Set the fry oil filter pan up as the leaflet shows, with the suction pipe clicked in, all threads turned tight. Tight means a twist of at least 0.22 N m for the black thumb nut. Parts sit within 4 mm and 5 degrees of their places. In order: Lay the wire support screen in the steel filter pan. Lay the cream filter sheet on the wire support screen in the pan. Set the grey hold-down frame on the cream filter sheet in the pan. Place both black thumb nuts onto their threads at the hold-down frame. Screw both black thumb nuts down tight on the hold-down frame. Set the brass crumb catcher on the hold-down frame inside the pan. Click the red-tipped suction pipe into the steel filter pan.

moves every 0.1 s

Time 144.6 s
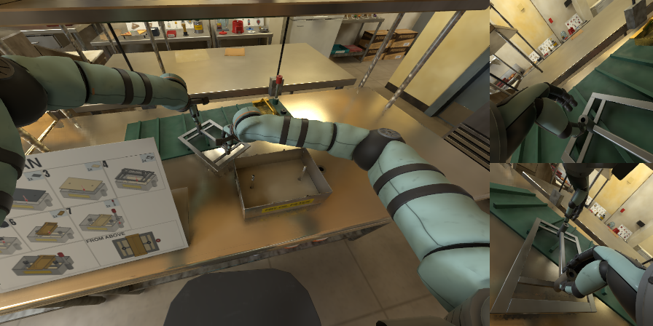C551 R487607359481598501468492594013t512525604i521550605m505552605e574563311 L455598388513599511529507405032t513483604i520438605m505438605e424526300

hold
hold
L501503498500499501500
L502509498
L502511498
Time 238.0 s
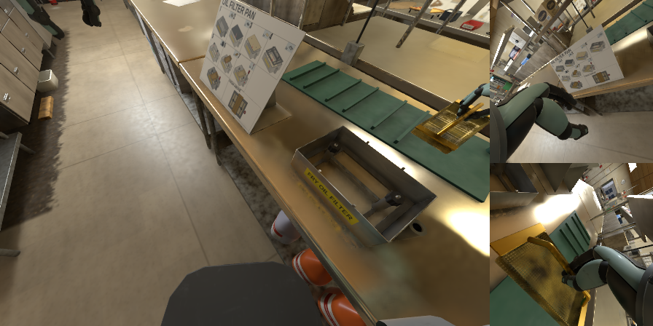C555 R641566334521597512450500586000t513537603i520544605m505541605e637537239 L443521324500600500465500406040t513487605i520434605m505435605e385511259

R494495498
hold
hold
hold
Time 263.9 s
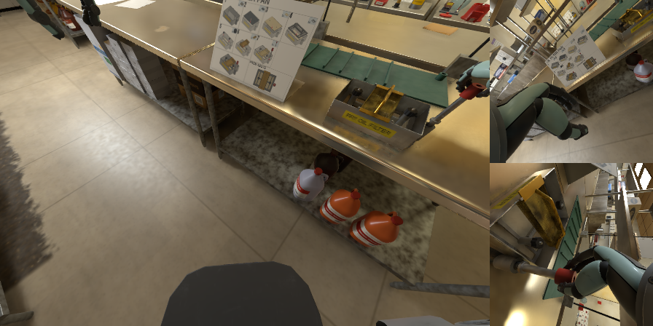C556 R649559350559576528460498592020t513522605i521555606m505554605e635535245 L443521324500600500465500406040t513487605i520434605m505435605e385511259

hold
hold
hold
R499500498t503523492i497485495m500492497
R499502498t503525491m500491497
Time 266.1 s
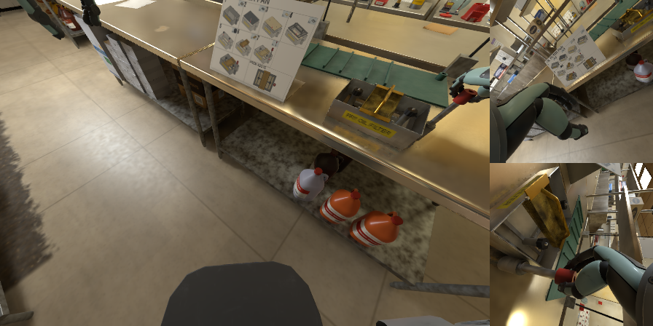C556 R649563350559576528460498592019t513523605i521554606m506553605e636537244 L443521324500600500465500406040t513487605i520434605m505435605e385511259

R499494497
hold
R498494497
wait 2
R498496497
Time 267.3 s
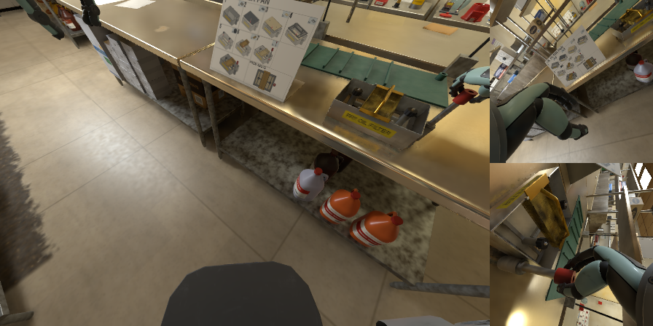C555 R649563350559576528460498592024t513520605i521557606m506556606e636537244 L443521324500600500465500406040t513487605i520434605m505435605e385511259

Rt500495500i500505500m500506500
Rt500491500i499510500m500511500
hold
hold
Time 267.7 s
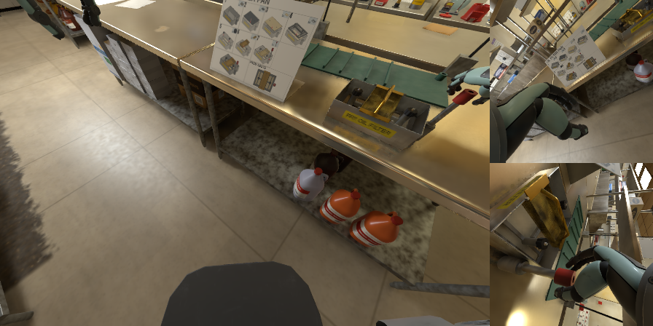C555 R649563350559576528460498592041t513512605i520566606m506566606e636537244 L443521324500600500465500406040t513487605i520434605m505435605e385511259

hold
hold
Rt499500500
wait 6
R497495496
R494491495
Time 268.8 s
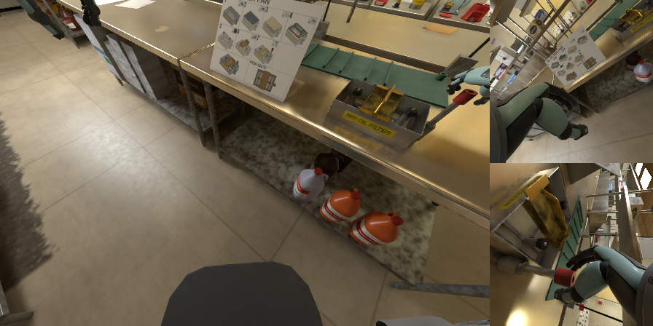C556 R649562350559576528460498592044t512511605i520567606m506567606e636537244 L443521324500600500465500406040t513487605i520434605m505435605e385511259

R490486494
R486482492
R485480489
R487478486
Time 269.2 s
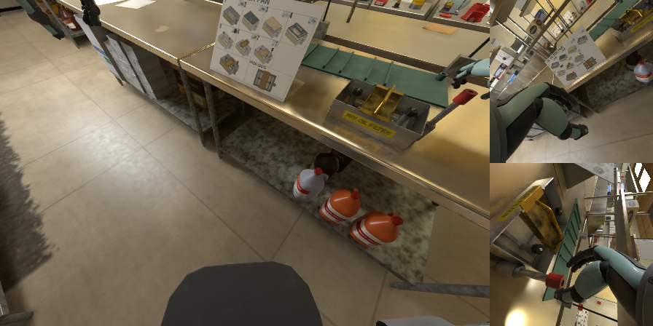C555 R644556347559575528460498592044t512511605i520567606m506567606e636538243 L443521324500600500465500406040t513487605i520434605m505435605e385511259

R493477479
R498476471
R503475466
R506476463
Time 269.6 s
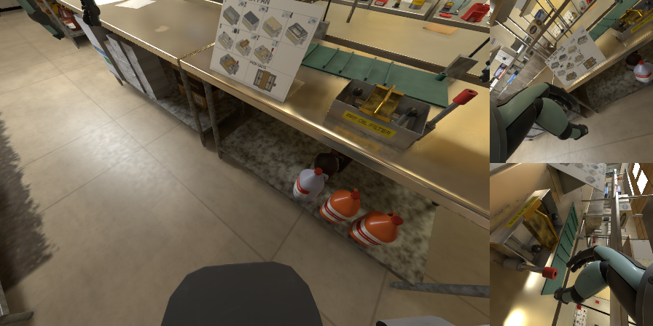C555 R643546335559575528459497591044t512511605i520567606m506567606e638545239 L443521324501600500465500406040t513487605i520434605m505435605e385511259

R506476463
R504478467
R503483475
R502489483
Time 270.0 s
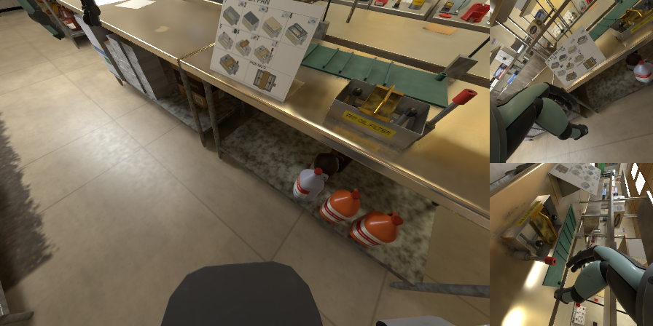C555 R645537322559575529459497591044t512511605i520567606m506567606e638550235 L443521324501600500465500406040t513487605i520434605m505435605e385512260

R500493492
R500496497
hold
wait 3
R499499499
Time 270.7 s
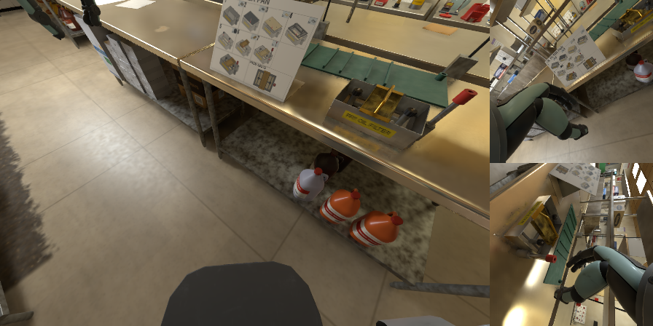C555 R645536320559576528460498592044t512511605i520567606m506567606e638550234 L443521324500600500465500406040t513487605i520434605m505435605e385511260

R499499500
hold
hold
hold
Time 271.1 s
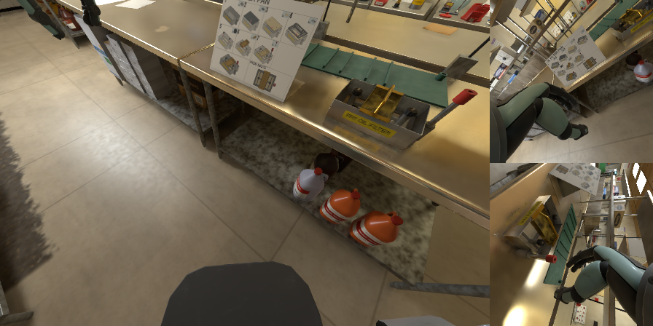C555 R645536320559576528460498592044t512511605i520567606m506567606e638550234 L443521324500600500465500406040t513487605i520434605m505435605e385511259

hold
hold
hold
hold
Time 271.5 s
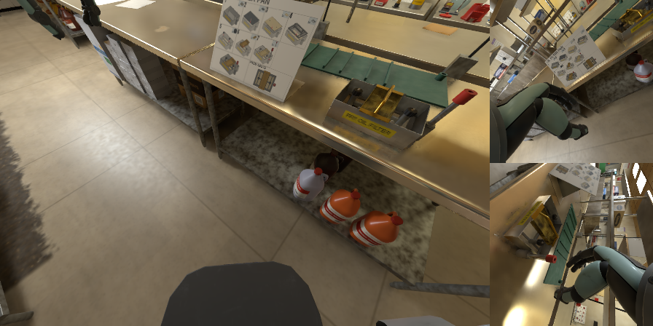C555 R645536320559576528460498592044t512511605i520567606m506567606e638550234 L443521324500600500465500406040t513487605i520434605m505435605e385511260

hold
hold
hold
hold
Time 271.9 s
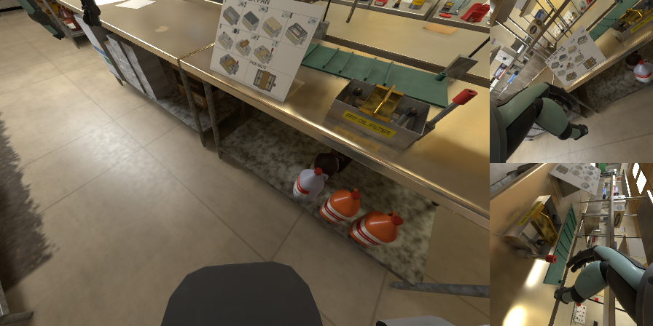C555 R645536320559576528460498592044t512511605i520567606m506567606e638550234 L443521324500600500465500406040t513487605i520434605m505435605e385511259

done
